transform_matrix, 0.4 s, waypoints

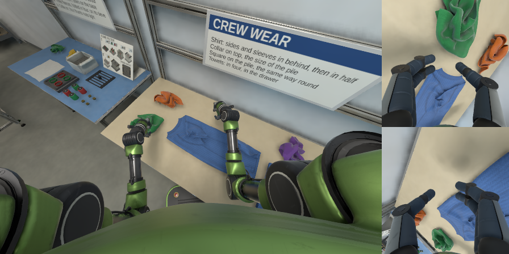R 620 -240 955, 42 1 -91, -89 -18 -41, 39, tips 0 -29 145, 12 27 147, -12 27 147. L 534 231 954, 41 0 -91, 90 -18 40, 39, tips 0 29 145, 12 -27 147, -12 -27 146. Base. Head -6 60. Camera 99 -7 1693, 49 -5 -87, -10 -100 0
right matrix: 0.168 -0.893 0.419 0.620 -0.983 -0.182 0.007 -0.240 0.070 -0.413 -0.908 0.955; gripper: 0.039; thumb: 0.000 -0.029 0.145; index: 0.012 0.027 0.147; middle: -0.012 0.027 0.147
left matrix: 0.167 0.896 0.411 0.534 0.983 -0.184 0.003 0.231 0.078 0.404 -0.911 0.954; gripper: 0.039; thumb: 0.000 0.029 0.145; index: 0.012 -0.027 0.147; middle: -0.012 -0.027 0.146
base: 0.000 0.000 0.000
head: -0.100 1.052

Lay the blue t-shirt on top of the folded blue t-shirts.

right matrix: 0.327 -0.900 0.289 0.655 -0.942 -0.334 0.026 -0.188 0.073 -0.281 -0.957 0.913; gripper: 0.043; thumb: 0.000 -0.031 0.145; index: 0.012 0.030 0.147; middle: -0.012 0.029 0.147
left matrix: 0.539 0.817 0.207 0.531 0.830 -0.557 0.036 0.192 0.145 0.153 -0.978 0.903; gripper: 0.043; thumb: 0.000 0.030 0.145; index: 0.012 -0.029 0.147; middle: -0.012 -0.029 0.146
head: -0.102 1.052
